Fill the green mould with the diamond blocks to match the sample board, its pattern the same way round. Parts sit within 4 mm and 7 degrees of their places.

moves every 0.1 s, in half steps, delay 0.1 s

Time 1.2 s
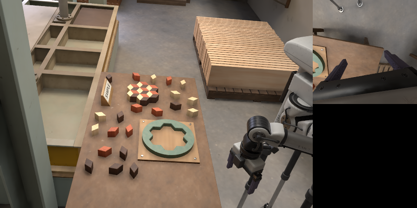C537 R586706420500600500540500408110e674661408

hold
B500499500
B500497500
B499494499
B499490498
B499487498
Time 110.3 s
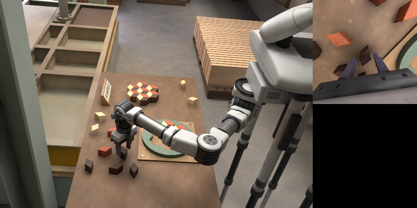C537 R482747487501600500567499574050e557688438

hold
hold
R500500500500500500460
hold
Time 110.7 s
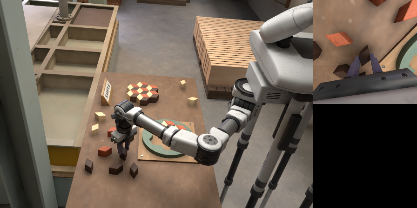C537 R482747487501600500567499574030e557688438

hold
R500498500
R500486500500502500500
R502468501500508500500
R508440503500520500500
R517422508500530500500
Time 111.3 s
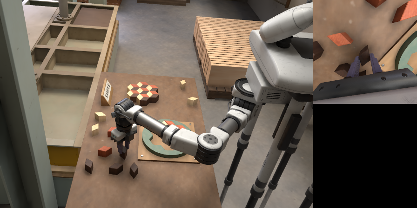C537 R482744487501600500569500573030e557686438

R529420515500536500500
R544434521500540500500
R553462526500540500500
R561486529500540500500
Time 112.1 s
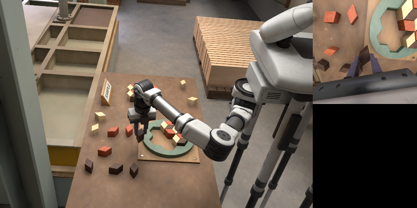C537 R501726496500600499596500527030e565678434

R565500530500540500500
R565502530500538500500
R564502532501538498500
R562500530500540497500e508512493
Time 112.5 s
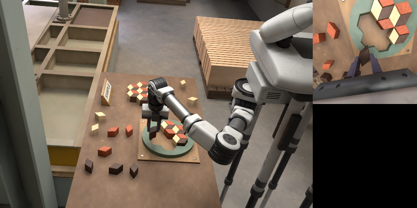C537 R515726502500600500600500498030e569680432

R561502529500540500500e507504498
R558504529500540500500e514480495
R549516522501540498500e511484499
R538528516500538497500e505504496
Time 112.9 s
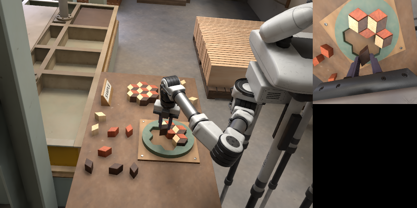C537 R527727508500600500595500470030e572679431

R521528511501528498500
R511520506500518500500
R503510502500508500500
hold
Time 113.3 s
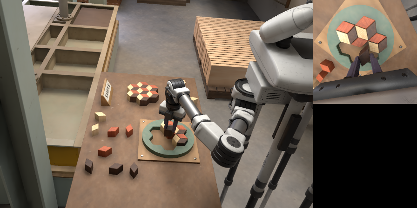C537 R533732511501600500587499450030e572681430

hold
hold
R500502500
R500508500502500501500
R500512500
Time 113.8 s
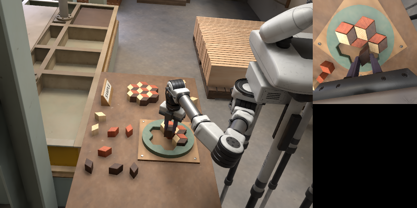C537 R533732511501600500586499449030e572681430

R500512500
R500510500
R500510500
R500510500
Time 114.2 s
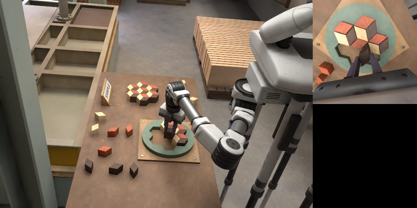C537 R533735511500600500586500449030e572683430

R503510502
R505508504
R506508505
R505508504
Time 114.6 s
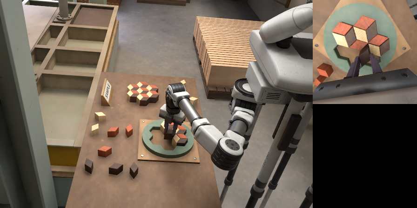C537 R534737512500600500586500449030e572684430

R505508504
R506508502
R506508502
R502510501
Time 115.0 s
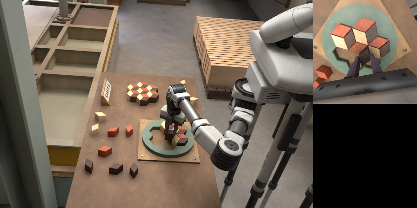C537 R535738512500600500586500449030e572684430

R500510500
R498510499
R497510498
R497510498
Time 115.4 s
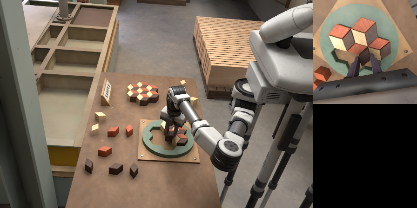C537 R535740512500600500586500449030e572685430

R498506499
R500502500500500500510
hold
hold
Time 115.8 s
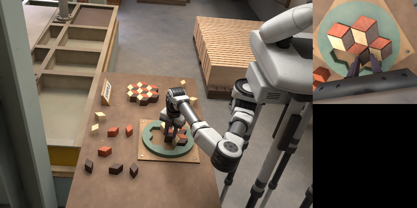C537 R535742512500600501586500449030e572686430

hold
hold
hold
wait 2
R499492502
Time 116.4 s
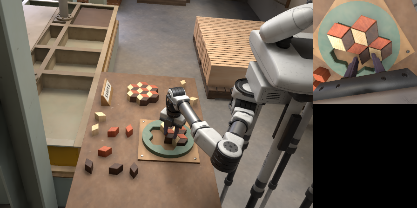C537 R535742512500600501586500449040e572686430

R493482502
R472468504
R445462506500498500510
R417472509500496500500
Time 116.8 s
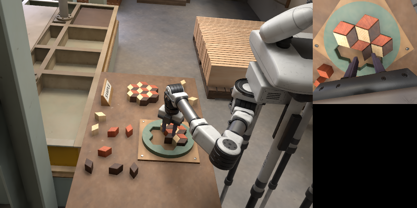C537 R531737513500600500586500449040e570684431

R397488512500496500500
R388498515500494500500
R385500515499494502500
R386500513499494502500
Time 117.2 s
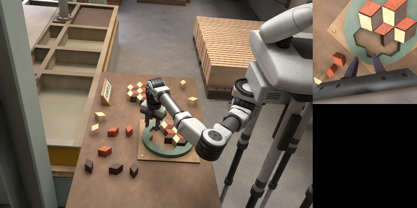C537 R509735515501600500588499453045e559682438

R386500513499494502500
R385502515499494502500
R385504515499494502500
R392514513499494502500
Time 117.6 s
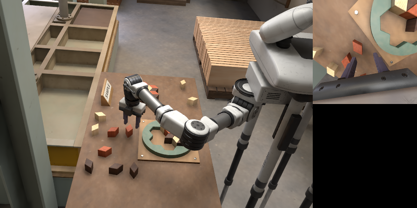C537 R486735518501600499590499456050e546681449

R401526510
R428526508500498503500
R459520504
R483510502
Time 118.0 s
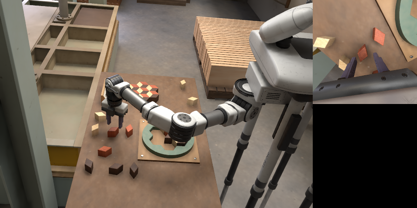C537 R468739521501600499591499459050e536683461

hold
hold
hold
R500510500
R500520500
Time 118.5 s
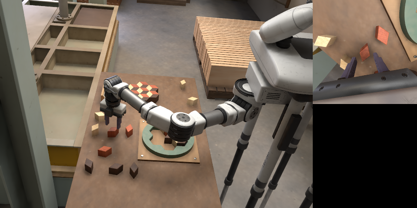C537 R467740521500600499591500459050e535684462

R500528500
R501528498
R501520498
R498512499
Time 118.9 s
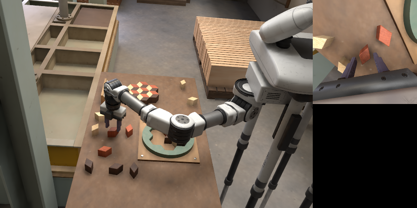C537 R467745521500600499591500458050e535686462

hold
R500502500
R502500501500500500460
R500500500500498500460
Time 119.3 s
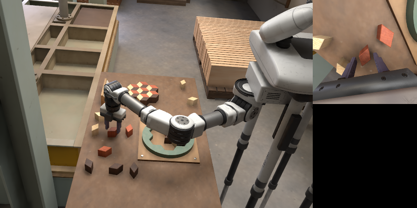C537 R467747521500600499591500458050e535687462

R500500500500500500460
R500500500500500500500
R500500500500500500462
hold
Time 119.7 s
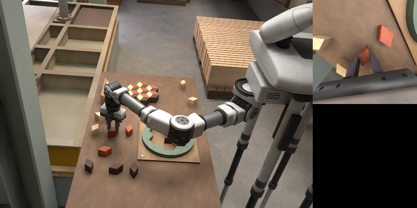C537 R467747521500600499591500459030e535687462

R500498500
R500486500500502500500
R502468501500504500500
R509442502500514500500
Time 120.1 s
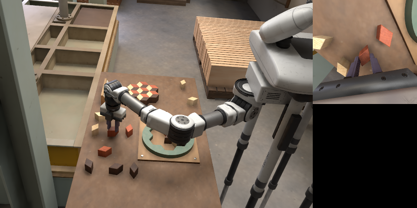C537 R467745521500600499591500458030e535687462

R520422503500526500500e506468495
R538420504500534500500
R552434507500538500500
R565462510501540498500
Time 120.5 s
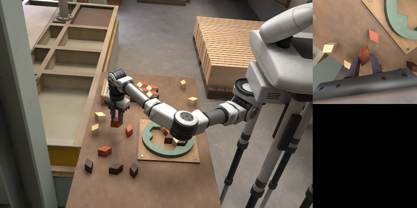C537 R472730521499600499581500442030e537681460

R573486510500540497500
R578498510500540497500
R578500510500540500500
R578500510500540500500
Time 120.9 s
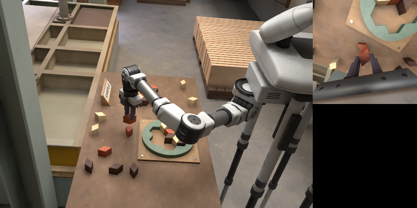C537 R488726523500600499561500421030e542678454

R578500510501540498500
R580500511500540497500
R578502510500540497500
R575502510500540500500
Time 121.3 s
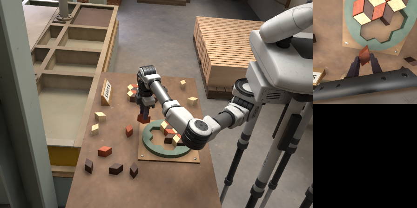C537 R504726525500600500535500406030e547679448

R571506509500538500500
R560518508501536498500
R544528506500534497500
R525528504500524497500
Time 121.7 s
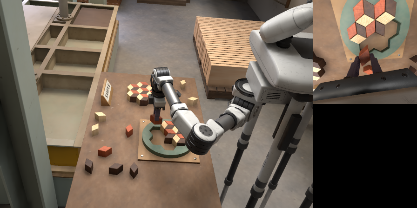C537 R518729527500600500508500400030e551681444

R513520503500514500500
R504510501500506500500
R500504500
hold
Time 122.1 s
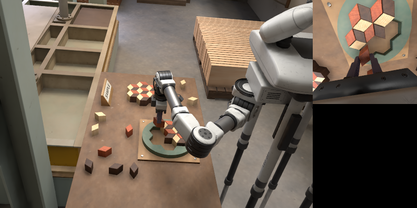C537 R521732528500600500499500400030e551684443

hold
R500500500
R500504500
R499508502502500501500
R499512502
